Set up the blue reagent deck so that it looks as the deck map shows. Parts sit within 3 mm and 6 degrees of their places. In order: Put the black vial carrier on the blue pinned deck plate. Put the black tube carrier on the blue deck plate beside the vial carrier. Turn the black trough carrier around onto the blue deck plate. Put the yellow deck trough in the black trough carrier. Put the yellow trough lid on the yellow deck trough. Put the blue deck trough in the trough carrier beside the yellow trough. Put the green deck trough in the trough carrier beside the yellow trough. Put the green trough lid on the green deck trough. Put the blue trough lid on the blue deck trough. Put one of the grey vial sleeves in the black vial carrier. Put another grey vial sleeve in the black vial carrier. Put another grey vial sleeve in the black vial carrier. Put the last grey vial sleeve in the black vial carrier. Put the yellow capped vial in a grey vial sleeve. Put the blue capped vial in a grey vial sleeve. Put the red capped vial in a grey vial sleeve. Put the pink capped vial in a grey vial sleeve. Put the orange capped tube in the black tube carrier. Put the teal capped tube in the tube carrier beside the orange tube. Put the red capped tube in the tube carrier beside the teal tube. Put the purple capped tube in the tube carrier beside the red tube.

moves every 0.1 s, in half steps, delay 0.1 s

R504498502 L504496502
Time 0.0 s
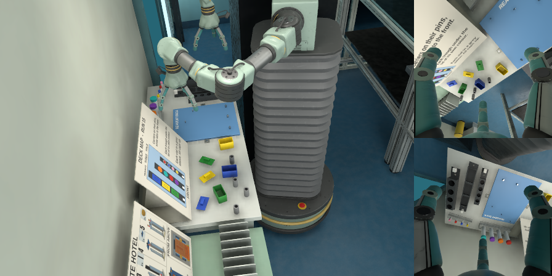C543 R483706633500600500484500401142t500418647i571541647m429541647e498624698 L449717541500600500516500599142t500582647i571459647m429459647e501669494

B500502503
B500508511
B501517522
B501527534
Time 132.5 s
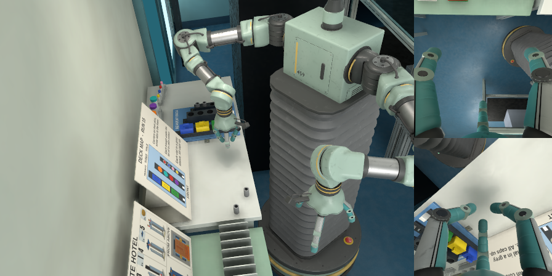C543 R494757518500600501413501450029t500478646i520511646m481511647e461674575 L554717391500600500442500582142t500582647i571459647m429459647e624669394

R542496375498492501500
R541498373498494501500
R540504375500494500500
R537524380
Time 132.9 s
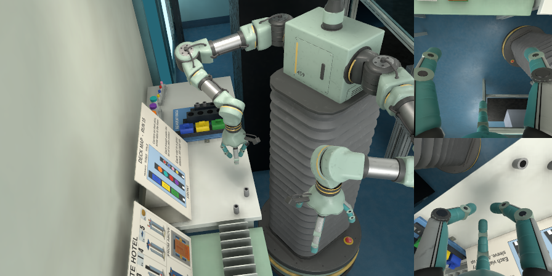C543 R501757495500600501416500446029t500478646i520511646m481511647e464674550 L554717391500600500442500582142t500582647i571459647m429459647e624669394

R535542392
R528552416497498499500
R519546443
R509528473
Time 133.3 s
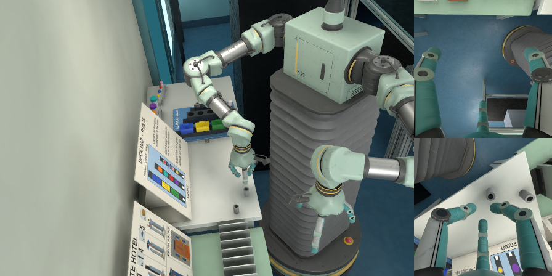C543 R507763475501600501417501444029t500478646i520512646m481511647e473679530 L554717391500600500442500582142t500582647i571459647m429459647e624669394

R505512492
hold
hold
hold
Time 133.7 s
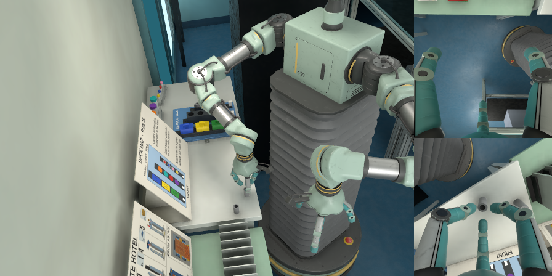C543 R508767471501600500417501444029t500478646i520512646m481511647e475683527 L554717391500600500442500582142t500582647i571459647m429459647e624669394

R500504504499498503500
R496512506
R496524506
R498532505
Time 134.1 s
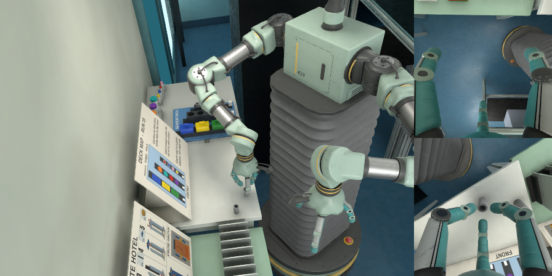C543 R508768471500600500418500443029t500478646i520512646m481511647e475683527 L554717391500600500442500582142t500582647i571459647m429459647e624669394

R500532504
R501524504
R501512502
hold
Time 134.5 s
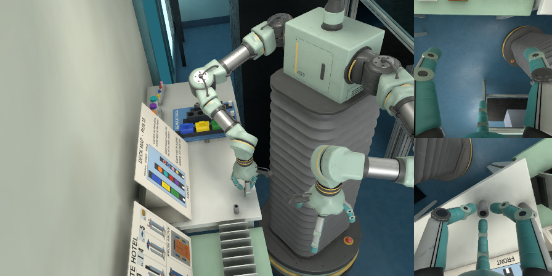C543 R508774471500600500418500443029t500478646i520512646m481511647e476688528 L554717391500600500442500582142t500582647i571459647m429459647e624669394

hold
hold
Rt500503500i497498500m504498500
Rt500504500
Rt500504500i496498500m505497500
